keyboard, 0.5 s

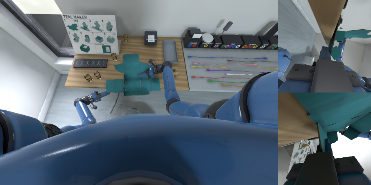R 3 729 450, -89 46 -3, -2 -10 -99, 7. L -255 793 316, 87 17 45, 15 -98 8, 0. Base. Camera 1562, 0 93 37, 100 0 0

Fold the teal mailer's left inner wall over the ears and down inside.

R> d1 s3 e3 x7 L> d9 r49 w14 i1 q4 l2 z7
